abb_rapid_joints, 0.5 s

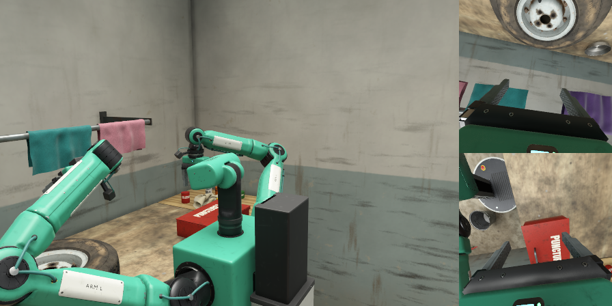R joints 157 54 -117 110 -45 106 -37, 397 -285 263, 0 0 -100, 100 0 0, 110. L joints 151 59 -90 122 -90 90 -117, 452 268 384, 87 0 -49, -1 100 -1, 110. Torso joints 450. Base. Camera -500 875 656, 53 -83 -17, -85 -53 -2
T_ROB_R: MoveAbsJ [157.4,54.3,-117.2,110.2,-45.2,105.8,-37.0], vmax, fine, tool0;
T_ROB_R: g_MoveTo 110.0;
T_ROB_L: MoveAbsJ [151.3,58.6,-90.5,121.5,-89.6,90.1,-116.5], vmax, fine, tool0;
T_ROB_L: g_MoveTo 110.0;
Set_torso [449.6];
Set_base [0.0,0.0,0.0];

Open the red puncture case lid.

T_ROB_R: MoveAbsJ [157.3,54.2,-117.3,110.1,-45.2,105.8,-37.1], vmax, fine, tool0;
T_ROB_L: MoveAbsJ [151.1,58.5,-90.6,121.5,-89.7,90.0,-116.5], vmax, fine, tool0;
Set_base [19.5,-114.4,-0.2];
